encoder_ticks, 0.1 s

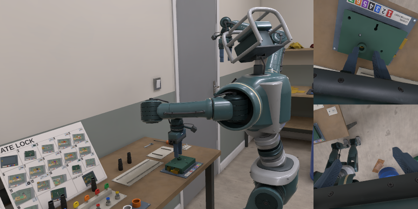R joints 6 139 21 91 -37 109 -163, 311 -359 504, 0 0 -100, 0 -100 0, 110. L joints 90 32 -106 113 83 -75 -93, 386 95 66, 0 0 -100, -10 99 0, 30. Torso joints 439. Base. Camera -288 1181 595, 58 -79 -21, -81 -58 -5
2121,3626,2287,3080,1624,3291,194,110,3070,2417,839,3331,2995,1196,991,30,439,0,0,2048

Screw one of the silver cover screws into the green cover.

2122,3625,2286,3082,1623,3290,195,110,3100,2513,839,3371,3015,1183,1161,30,440,0,0,2048
